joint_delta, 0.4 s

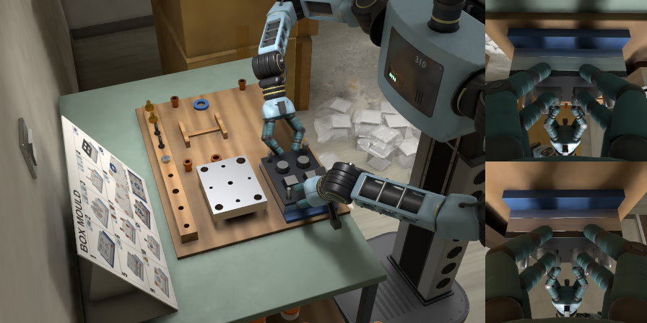R joints 58 69 -73 127 -84 52 53, 384 -106 76, 6 63 -77, -100 9 0, 32, tips 18 -22 131, 19 26 132, -19 21 131, -19 -21 131. L joints 82 57 -98 117 -72 49 42, 400 66 74, -6 -63 -77, 100 -9 0, 29, tips 18 21 131, 19 -24 132, -19 -21 131, -19 21 131. Torso joints 725. Base. Camera 872 857 1037, -26 -68 -68, -92 38 -4

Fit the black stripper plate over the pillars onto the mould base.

R497507503499511496485499t499497501i500496499m500500500r500500500 L496506504499509501484500t500503500i500503500m500500500r500500500 B500500500
